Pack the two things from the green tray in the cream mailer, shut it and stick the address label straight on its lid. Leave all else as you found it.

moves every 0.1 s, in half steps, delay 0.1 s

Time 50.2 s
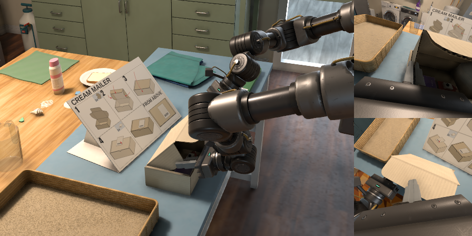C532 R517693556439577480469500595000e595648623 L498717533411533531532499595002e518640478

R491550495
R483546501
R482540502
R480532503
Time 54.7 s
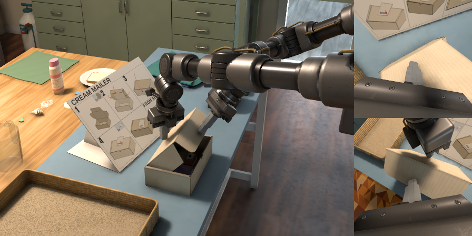C532 R516702556439577480469500595000e597654621 L486714565489598519588500547000e533626509

R485534505 L503510497e482492484
R485532505 L504510498e485494486
R485530505 L504512498500500500500e488496489
R487530505 L506514497e490500488
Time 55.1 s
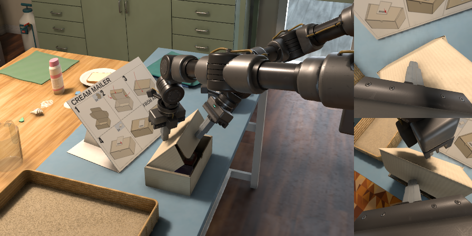C532 R514707556439577479468500595000e598656620 L487714565489597519588501548000e530625507

R490530502 L507516498
R497534500 L508518497
R501534499 L508520497
R503536497 L508520497
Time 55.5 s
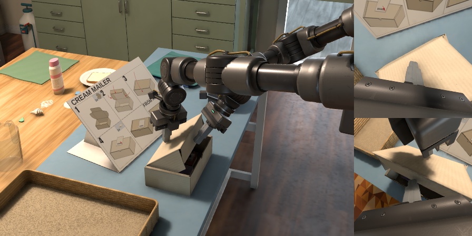C532 R513713557439577480468500595000e599658619 L488716565489597519588501548000e529626505

R506536497 L507520498
R507536496 L506520497
R507530496 L504520498
R506518497 L504520498
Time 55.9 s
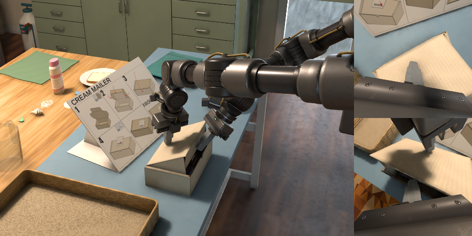C532 R515719556439577480469500595000e602661618 L489718564489597519588501548000e528627504

R506506497 L504520498
R510498495 L504522498
R517494494 L504526498
R525490496e512494517 L506528500
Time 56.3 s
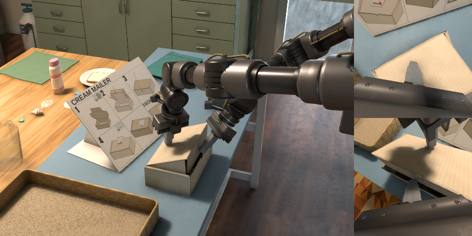C532 R518720555440577480468500595000e603663617 L490719564489597520588501548000e528628504

R527490501e512492519 L506524500
R518496501
L501510501
hold
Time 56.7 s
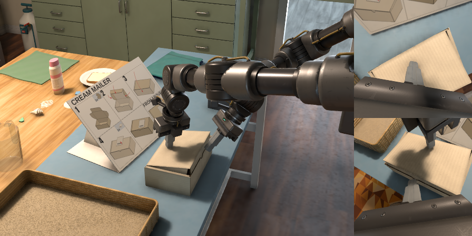C532 R522718555439577480469500595000e606662620 L490721564489598519588501548000e529629504

R500504500
R501504501
R519496509 L500494500
R542488517499500501528 L500478500
R559486542487512505500 L517464494
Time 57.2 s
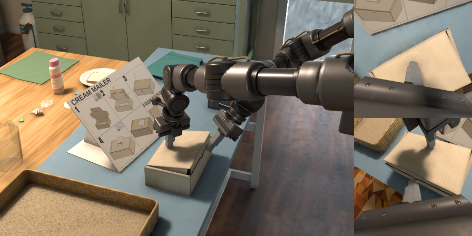C532 R523718555439577480469500595000e607662621 L491721564489598519588500548000e529629504

R564488566473526511500 L543456486
R566490584465538514500 L563464477
R565492588462540517500e646496552 L574482474e460484443
R562492589462540520500e640488541 L563508477
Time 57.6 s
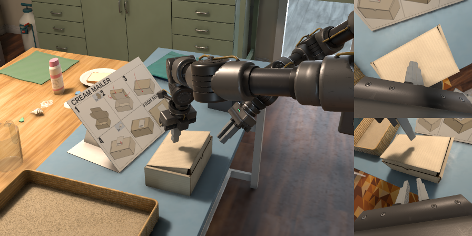C532 R535715566432570479482513598027e627663631 L497713562489597519588501548000e520624493

R564492593462540520500 L545528484
R562492591464540518500 L527542492
R561494593462540517500 L520542499
R558496596461540518500 L513540501
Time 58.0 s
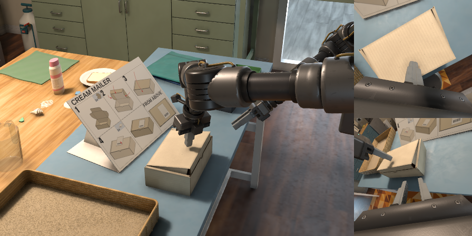C532 R548713584420557483506536593028e652661637 L507716558489597519588501548000e518627489

R556498599461542518500 L510536504
R548502597464542518500 L509532503
R543506598464542518500e555480502 L506524503
R536510596464540518500 L501516501
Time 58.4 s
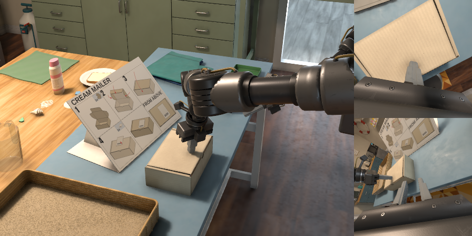C532 R559712602411544493524560576028e669656638 L509723559489598519588501548000e520631490

R531512595462540517500 L500508500
R529514595462540517500 L500490500
R526518598462540517500 L497468500
R523518598464540518500 L486454498506510500500
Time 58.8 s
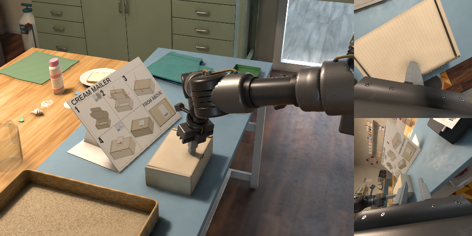C532 R566714621406534508533580550028e677655637 L510723559489598519588500548000e520632490

R523520598462540517500 L474454492511524502500
R526520598462542517500e508508491 L458464483516534504500
R524518597464540515500 L446470479516536504500
R526522598464542515500 L437476477516536504500e467466439
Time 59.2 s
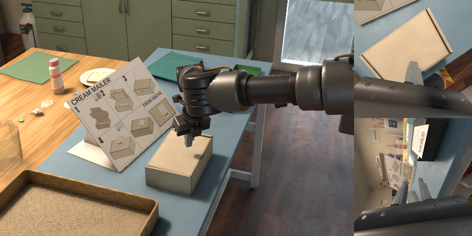C532 R570717641407527525532593519028e679657634 L506715557491596526593499536000e514627482

R524522597464540515500 L436478478516536504500
R518516569475528512500 L437478477519536504500
R510508534489514506500 L438478475519534504500
L457484482511524502500
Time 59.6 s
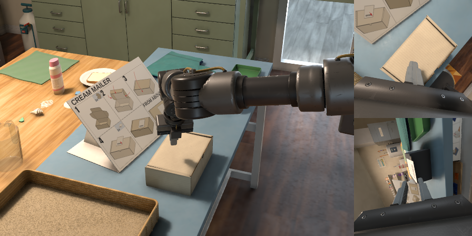C532 R575720659413526541524597490028e679660632 L493710553496592538599499512000e509622471

R500502497
hold
L502504504500500500500
hold
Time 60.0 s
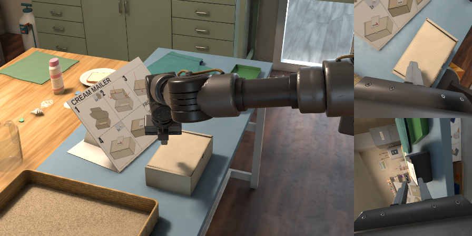C532 R575720659413526542523597489028e680660632 L487707550500590543600500501000e507621467

L499502499
hold
hold
R499502499
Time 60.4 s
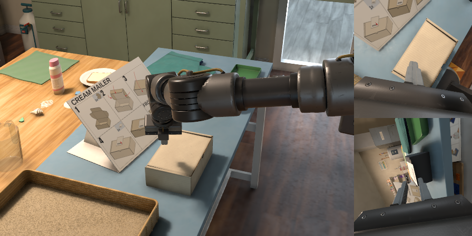C532 R575720659413526542523597489028e680660632 L487707551500590543600500501000e507621467

hold
L501502499
hold
hold
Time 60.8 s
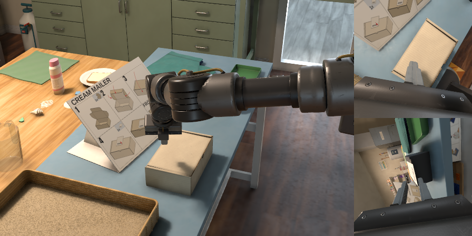C532 R575720659413526542523597489028e679660632 L488707551500590543600500501000e507621467

hold
R483508509
R467514518
R457514523
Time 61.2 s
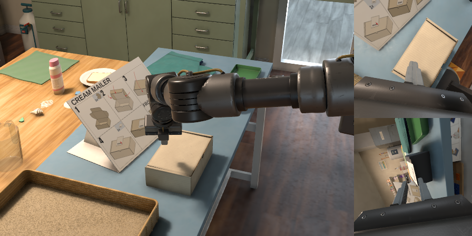C532 R574721659413526542523597489028e679661632 L488707550500590543600500501000e507621467

R458514521
R465512517499500499500
R475510512
R486506506
